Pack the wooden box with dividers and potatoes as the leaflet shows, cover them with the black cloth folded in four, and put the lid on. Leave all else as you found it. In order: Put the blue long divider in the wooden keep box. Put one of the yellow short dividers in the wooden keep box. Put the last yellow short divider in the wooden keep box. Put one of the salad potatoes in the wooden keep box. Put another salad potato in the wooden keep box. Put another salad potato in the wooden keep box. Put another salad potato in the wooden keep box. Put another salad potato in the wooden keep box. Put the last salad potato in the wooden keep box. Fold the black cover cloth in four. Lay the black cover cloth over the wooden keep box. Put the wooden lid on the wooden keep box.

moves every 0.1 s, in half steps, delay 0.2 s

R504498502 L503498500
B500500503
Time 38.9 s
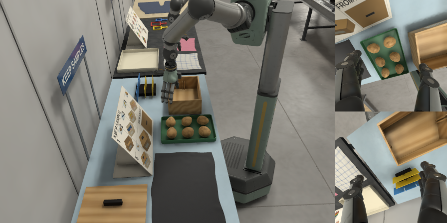C537 R506697664501600500460500408126t500425645i523574647m500574647r477574647e548599719 L500706563501600500539499592126t500576645i523426647m500426647r477426647e533580522

B500501511
R503498500 B500502522
B500503533
B500504543
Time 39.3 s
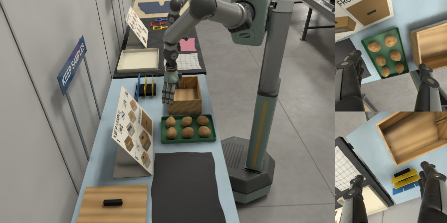C537 R505697660501600500463500407126t500425645i523574647m500574647r477574647e545599716 L502706559501600500536500593126t500576645i523426647m500426647r477426647e537580518

B500505552
B499506560
B499507566
B500507571
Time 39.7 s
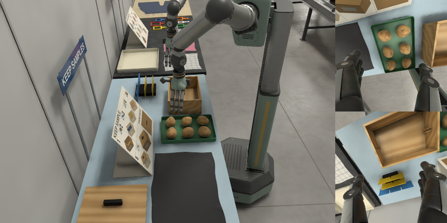C537 R501697642501600500476501403126t500425645i523574647m500574647r477574647e536599706 L512706542501600500523499597126t500576645i523426647m500426647r477426647e549580508

B500507575
B499507578
B499507578
B499507576
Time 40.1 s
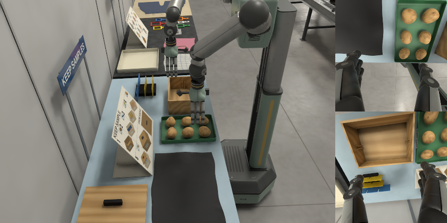C537 R501697612501600501498501400126t500425645i523574647m500574647r477574647e521599683 L534706517501600501501499600126t500576645i523426647m500426647r477426647e576580493

B500507574
B500507569
B499506562
B499505556
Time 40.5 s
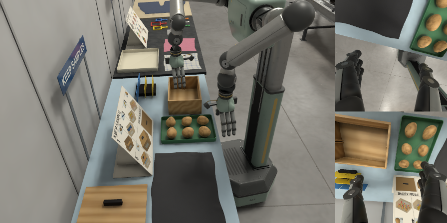C537 R508696582501600501521501402126t500425645i523574647m500574647r477574647e511599654 L561706496501600501478499598126t500576645i523426647m500426647r477426647e609580482

B500504547
B500504538
B500503528
B500501517
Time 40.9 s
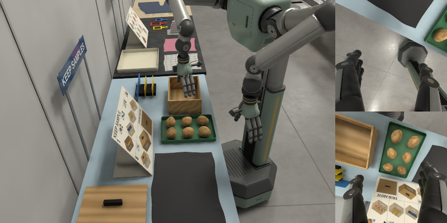C537 R517696561500600501538501407126t500425645i523574647m500574647r477574647e507599629 L585706486500600501461499592126t500576645i523426647m500426647r477426647e638580480

hold
hold
hold
hold
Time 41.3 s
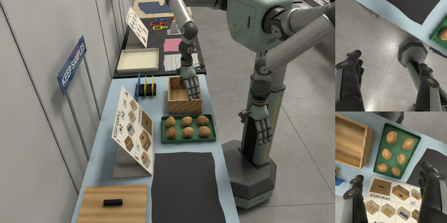C537 R519696557500600501541501409126t500425645i523574647m500574647r477574647e507599625 L589706484500600501459499591126t500576645i523426647m500426647r477426647e642580480

hold
R500500506500498500500
R482506531500492500500t500503500i500496500m500496500r500496500e493484522
R461514559499484498500t500507500i500493500m500493500r500493500e482478547
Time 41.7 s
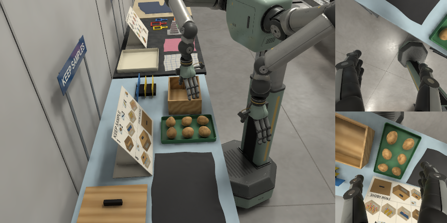C537 R519697557501600501541501409126t500425645i523574647m500574647r477574647e507599626 L589706484501600501459499591126t500576645i523426647m500426647r477426647e642580480

R449516578497478497500t500510500i500490500m500490500r500490500e474488567
R444520588497476497500t500510500i500490500m500490500r500490500e470504579
R442522589499476498500t500509500i500490500m500490500r500490500e473512579
R444522585499476498500t500507499i500490499m500490499r500490499
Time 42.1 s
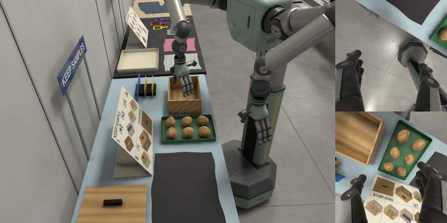C537 R508701572502600500554499416111t500434646i523563647m500563647r477563647e502596640 L589706485501600501459499591126t500576645i523426647m500426647r477426647e642580480

R444522585499476498500t500506499i500489499m500489499r500489499
R444520585499476498500t500506500i500489500m500489500r500489500
R442520586499476498500t500507499i500489500m500489500r500489500
R442522586499476498500t500508499i500489500m500489500r500489500
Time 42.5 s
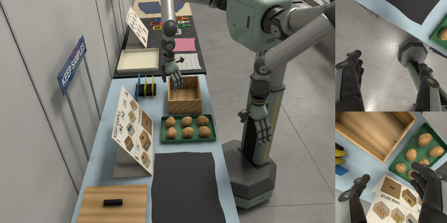C537 R496706591504600499569497427090t500442645i523550646m500550646r477550646e498598657 L589706484501600501459499591126t500576645i523426647m500426647r477426647e642580480

R442522586499476498500t500509500i500489500m500489500r500489500e500500558
R442522586499474498500t500510500i500488500m500488500r500488500e500510555
R444520585497474500500t500510500i500488500m500488500r500488500e500526558
R444522588499476498500t500510500i500488500m500488500r500488500e501532560
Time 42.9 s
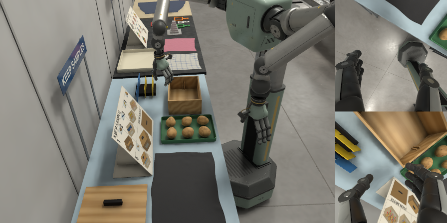C537 R484710607505600499580495440072t500449645i523539646m500539646r477539646e497599668 L589706485501600501459499591126t500576645i523426647m500426647r477426647e642580480

R444522585499476498500t500510500i500488500m500488500r500488500e503532550
R442522586499476498500t500510500i500495500m500495500r500495500e505528546
R444522585499476498500t500511500i500495500m500495500r500495500e504530536
R444520585499476498500t500512500i500496500m500496500r500496500e505528533
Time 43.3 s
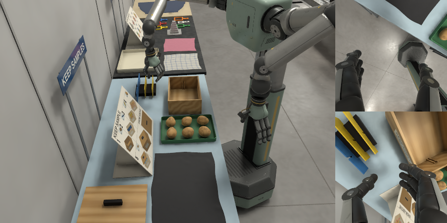C537 R471715625507600499590493456047t500460645i523525647m500525647r477525647e497605682 L589706485501600501459499591126t500576645i523426647m500426647r477426647e642580480

R444522588500474500500t500512500i500497500m500497500r500497500e504524523
R445522584500474500500t500503500e500524513
R445522584499476498500t500512496i500492498m500492498r500492498e498526504
R444522585499476498500t500502500i500499500m500499500r500499500e496526493
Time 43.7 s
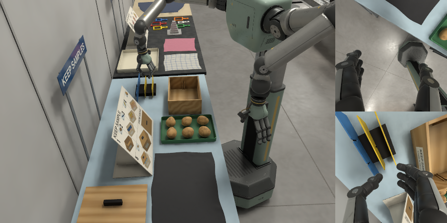C537 R456721646509600499597491476030t500473645i523521646m500521646r477521646e499612690 L589706485501600501459499591126t500576645i523426647m500426647r477426647e642580480

R443522584500474500500t500502500e496534483
R443520584498474501500t500509498i500497499m500497499r500497499e492538475
R450522577499478498500t500499501i500502501m500502501r500502501e492542460
R460518564499482498500t500500501e491538450
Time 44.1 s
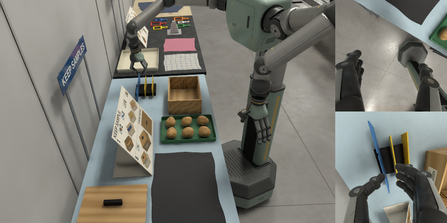C537 R445726663511599500599489493024t500477644i523519646m500519646r477519646e498617689 L589706485501600501459499591126t500576645i523426647m500426647r477426647e642580480

R477508538i500503501m500503501r500503501e494526466
R492496512500496503500
hold
R503498500501500502500
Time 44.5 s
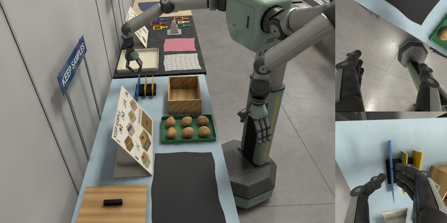C537 R437729674512599500599488503024t500478645i523520647m500520647r477520647e497624682 L589706485501600501459499591126t500576645i523426647m500426647r477426647e642580480

hold
hold
hold
R504498502
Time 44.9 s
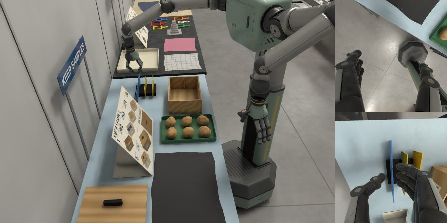C537 R437729674511599500599489504025t500478645i523520647m500520647r477520647e497624682 L589706485501600501459499591126t500576645i523426647m500426647r477426647e642580480

R506500498
R509510479
R512526458500502500500
R514538446500504500500
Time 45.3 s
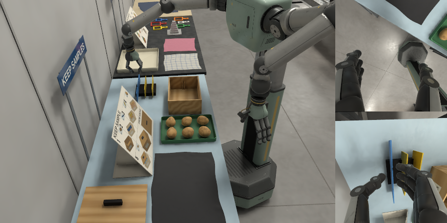C537 R437729673511599500599489504025t500478645i523520647m500520647r477520647e497624682 L589706485501600501459499591126t500576645i523426647m500426647r477426647e642580480

R514544440500504500500
R512546458
R507548481
R505548496
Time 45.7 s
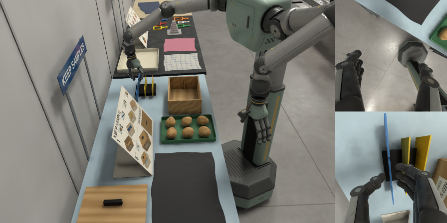C537 R440738661512599500599488502025t500478645i523520647m500520647r477520647e497629677 L589706485501600501459499591126t500576645i523426647m500426647r477426647e642580480

R503544500
R503524500
R503506500
hold
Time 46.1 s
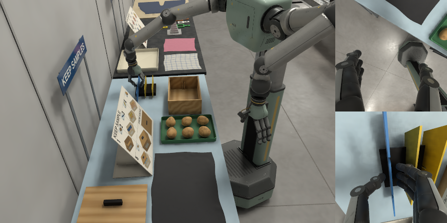C537 R440749659512599500599488502025t500478645i523520647m500520647r477520647e498638669 L589706485501600501459499591126t500576645i523426647m500426647r477426647e642580480

Rt500502500i500498500m500498500r500498500
Rt500505500i500495500m500495500r500495500
Ri500495500m500495500r500495500
Rt500505500i500494500m500494500r500494500
Rt500505500i500494500m500494500r500494500
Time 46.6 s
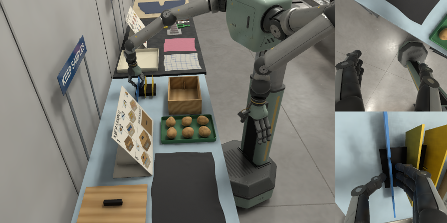C537 R440749659511599500599489502019t500480645i523517647m500517647r477517647e498638669 L589706485501600501459499591126t500576645i523426647m500426647r477426647e642580480

Rt500505500i500494500m500494500r500494500
Rt500505500i500494500m500494500r500494500
Rt500505500i500494500m500494500r500494500
Rt500505500i500494500m500494500r500494500
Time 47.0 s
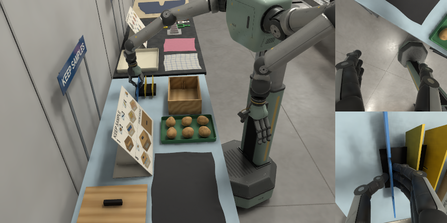C537 R440749659511599500599489502006t500486645i523510647m500510647r477510647e498638669 L589706485501600501459499591126t500576645i523426647m500426647r477426647e642580480

Rt500505500
Rt500511495i500494497m500494497r500494497
Rt500521488i500489494m500489494r500489494
Rt500529481i500484491m500484491r500484491
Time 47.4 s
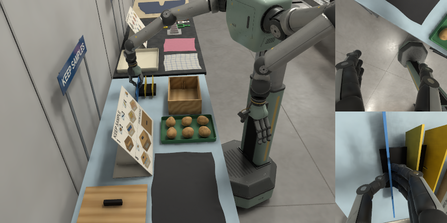C537 R440748659511599500599489502000t500489646i523506647m500506647r477506647e498638669 L589706485501600501459499591126t500576645i523426647m500426647r477426647e642580480

Rr500485492
Rt500528482i500483492m500483492r500483492
hold
hold
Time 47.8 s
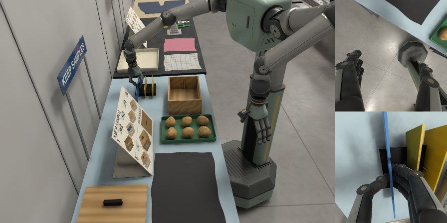C537 R440749659511599500599489502000t500491644i523506647m500506647r477506647e498638669 L589706485501600501459499591126t500576645i523426647m500426647r477426647e642580480

hold
hold
R505496503
hold
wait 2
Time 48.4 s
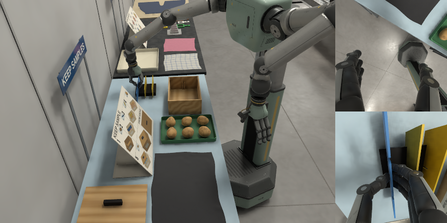C537 R440748659511599500599489502000t500491644i523506647m500506647r477506647e498638669 L589706485501600501459499591126t500576645i523426647m500426647r477426647e642580480

R504476502
R504452502
R504434502
R507426502
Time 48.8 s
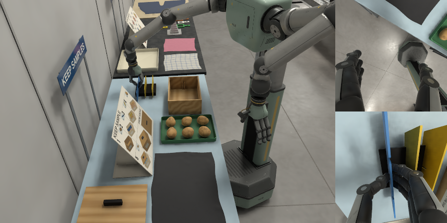C537 R440747660511599500599488502000t500491644i523506647m500506647r477506647e498636671 L589706485501600501459499591126t500576645i523426647m500426647r477426647e642580480

R505412503
R510406499
R541430483500496500500
R572458467500490500500
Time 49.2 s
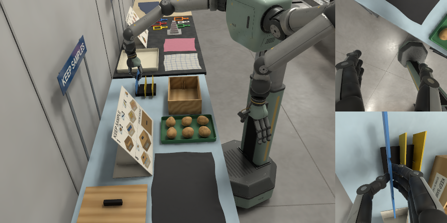C537 R440731660511599500599489502000t500491644i523506647m500506647r477506647e497624680 L589706485501600501459499591126t500576645i523426647m500426647r477426647e642580480

R588482458500488500500
R593492455499488498500
R591498456500488497500
R591498456500488497500e503494513
